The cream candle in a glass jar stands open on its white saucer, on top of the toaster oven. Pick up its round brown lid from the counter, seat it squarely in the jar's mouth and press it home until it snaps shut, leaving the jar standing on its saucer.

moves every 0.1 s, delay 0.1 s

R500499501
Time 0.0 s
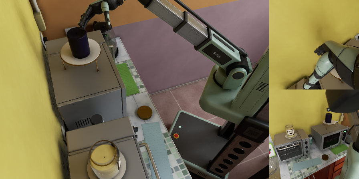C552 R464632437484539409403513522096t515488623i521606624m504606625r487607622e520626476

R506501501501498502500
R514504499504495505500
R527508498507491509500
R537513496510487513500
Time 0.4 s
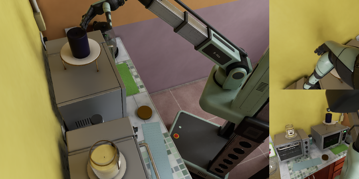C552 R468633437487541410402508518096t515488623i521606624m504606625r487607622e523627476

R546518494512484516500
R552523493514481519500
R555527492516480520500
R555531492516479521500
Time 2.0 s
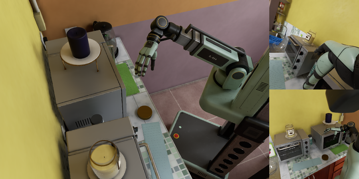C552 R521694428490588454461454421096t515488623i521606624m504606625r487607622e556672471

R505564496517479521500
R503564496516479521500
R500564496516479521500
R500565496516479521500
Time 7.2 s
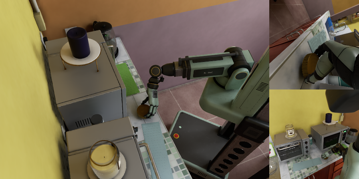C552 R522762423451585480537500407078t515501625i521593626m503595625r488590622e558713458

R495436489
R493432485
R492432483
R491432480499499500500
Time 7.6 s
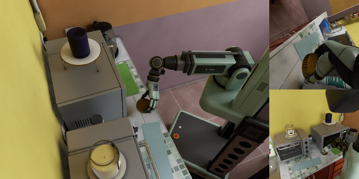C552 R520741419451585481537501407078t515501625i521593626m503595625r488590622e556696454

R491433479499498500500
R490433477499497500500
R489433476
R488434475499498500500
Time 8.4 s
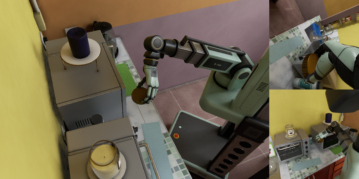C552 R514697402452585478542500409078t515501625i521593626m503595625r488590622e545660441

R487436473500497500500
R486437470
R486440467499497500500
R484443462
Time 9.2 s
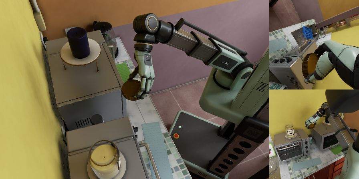C552 R504658377454585476547500412078t515501625i521593626m503595625r488590622e530625418

R475478441499497501500
R474488438
R474495437499497500500
R474500437
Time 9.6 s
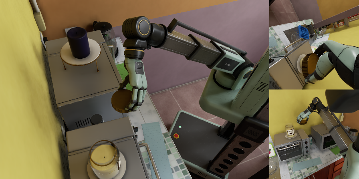C552 R496651357454585474549500413078t515501625i521593626m503595625r488590622e520620399

R474502438500497500500
R476503443
R479504449
R483505458499499500500
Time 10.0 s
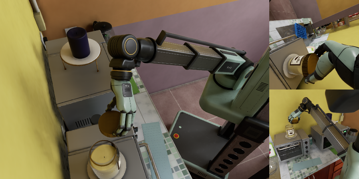C552 R487652335455585473552501414078t515501625i521593626m503595625r488590622e511619381

R486505467
R490504476
R492503484
R496501492
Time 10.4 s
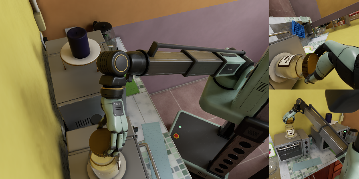C552 R483654323455585472552500415078t515501625i521593626m503595625r488590622e506621372

hold
Rt501542494i498474499m502483499
hold
hold
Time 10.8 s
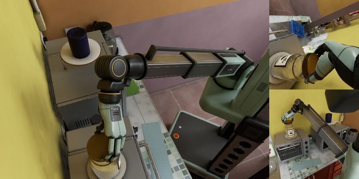C552 R482655322455585472552500415078t515501625i521593626m504595625r488590622e506621371

hold
hold
R500498503
hold
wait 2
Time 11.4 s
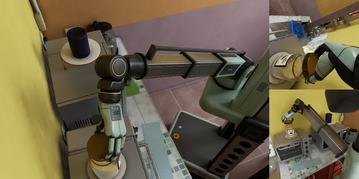C552 R482655322455585472552500415078t515501625i521593626m504595625r488590622e506621371

hold
R499500502499500500500
R500501503498500500500
R500503504496500501500
R500503504496500501500
R500504504495500501500t503542495
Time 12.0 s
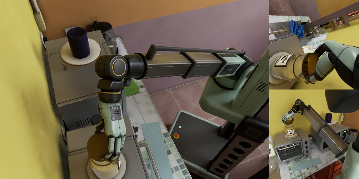C552 R482655322455584470552498415078t515501625i521593626m504596625r488590622e507623373

R500504504496500501500
R500505504496500501500
R500505503
R500504502
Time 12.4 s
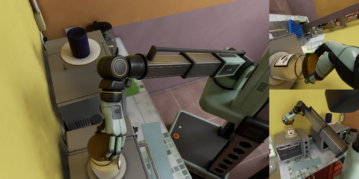C552 R482657323454582466552494415078t515501625i521593626m504595625r488590622e507626375

R500504501
R500503500
R499503500
R499503499
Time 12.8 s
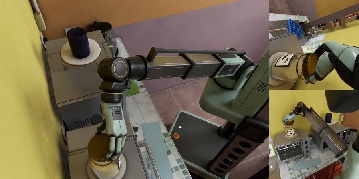C552 R482659323454582466552494415078t515501625i521593626m504595625r488590622e507628375

R499503500
R500504500501500499500
R500504501503500498500
R499504501505500497500
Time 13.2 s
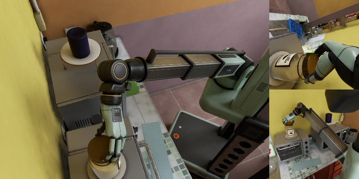C552 R482660322454582466552494415078t515501625i521593626m504595625r488590622e507629374

R499504500506500497500
R499503501506500498500
hold
R500500502
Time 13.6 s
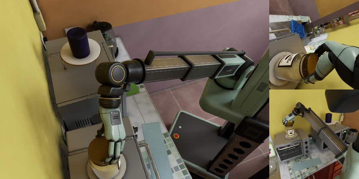C552 R482662322456585472552498415078t515501625i521593626m504595625r488590622e505628371

hold
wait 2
Rm502483499r500492500
Rr499486500
Rr497489502
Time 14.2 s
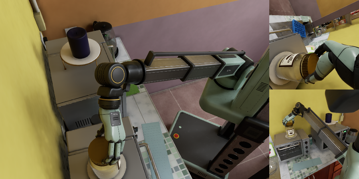C552 R482662322456586472552499415078t515501625i521593626m504595625r488585622e505628371

Rr498490502
Rr500490501
Rr501488499
Rr502488499
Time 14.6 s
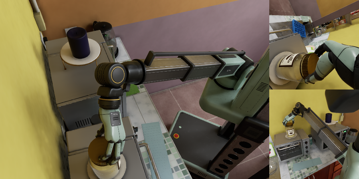C552 R482662322456586472552499415078t515501625i521593626m504595625r486570623e505628371

Rr502489498
hold
hold
R500502501
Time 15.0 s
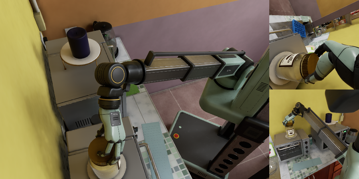C552 R482662322456586472552499415078t516501625i521593626m504595625r488558621e505628371

R500505501
R500509501
R500509502
R499511502
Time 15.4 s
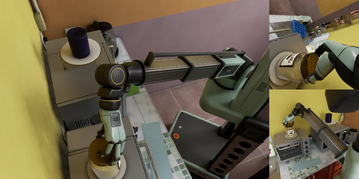C552 R482664322456586472552499415078t515501625i521593626m504595625r488558621e506630371

R499512502
R498513501
R498514501
Rr499500501
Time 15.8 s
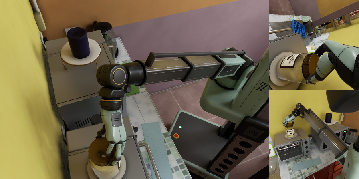C552 R482664322456585471552498415078t511501625i520593625m503596625r488558621e506631372

hold
hold
Rr501500502
hold
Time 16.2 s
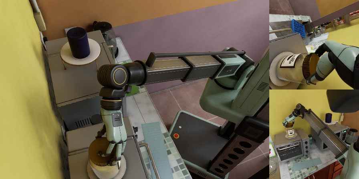C552 R483664322456585471552498415078t510501625i519593625m503595625r487557622e506631372

R496512500t506532498i500481500m502487499
R497509500t501511501i500494501m501496500r500501500
R497504501t499500500i500501500m500501500
R497501501
R497499501t500500501i500501500m500501500r500502500
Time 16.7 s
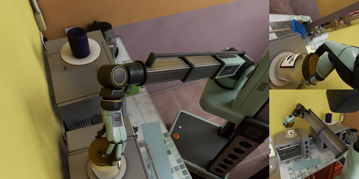C552 R483664322456585471552498415082t510498624i519594625m502597625r487557621e506630372

R497498501i500501500m500501500r500503500
R498497501501500499500t500498500i500503500m500503500r499505500
R499491502t501494499i500507500m500506500r500511501
R501484503t503490498i501508499m501508500r500515501
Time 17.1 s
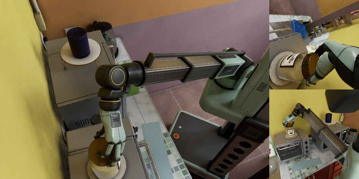C552 R482664322457586472552499415087t510497625i520597625m502599625r487561621e505629371

R504474505499500501500t504492498i501507498r501515500
R508466509t503496499i501503499m501503500r501512500
R519465518498500502500t502499500i501504499r500511500
R530469528497500503500r500511500
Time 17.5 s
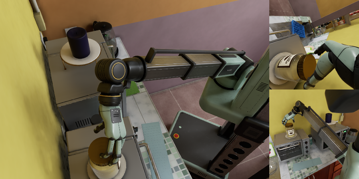C552 R483656323456585472552499415096t514488623i520603625m503606625r488579622e508621373

R541478537496500504500r500511500
R545485541496500504500r500511500
R543491539497500503500r500511500
R537493533498500502500r500511500
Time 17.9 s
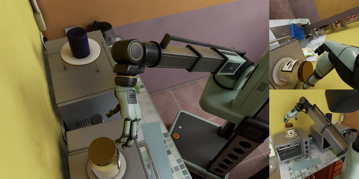C552 R496648335452582468552498415096t515488623i521606624m503606625r487593622e523618387

R528495525r500510500
R520496518r500508500
R511498512
hold
